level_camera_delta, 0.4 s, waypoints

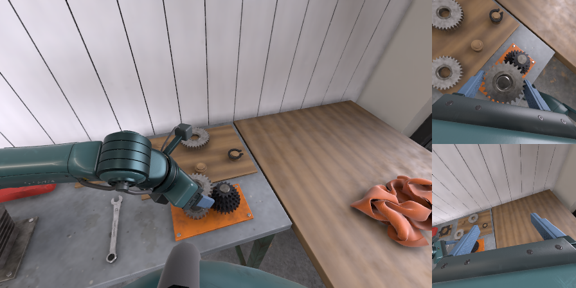R 339 69 267, -20 55 81, 98 4 21, 110. L -48 377 254, 35 87 35, 70 0 -72, 82. Base. Head -8 43. Camera 477, 0 68 73, 100 0 0

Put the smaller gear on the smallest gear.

R500500500 L500505498500500500485 B500500500
